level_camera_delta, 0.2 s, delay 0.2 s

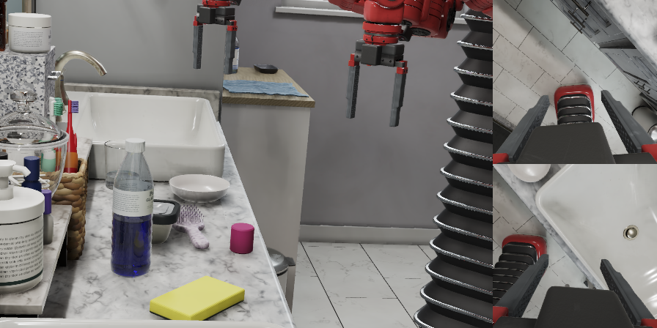R -59 263 1875, 0 100 0, -81 0 59, 80. L 256 283 1506, 0 100 0, -81 0 59, 80. Camera 1400, 2 25 97, 100 -7 0

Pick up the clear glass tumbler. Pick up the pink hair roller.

R500547500 L500547500500500500500
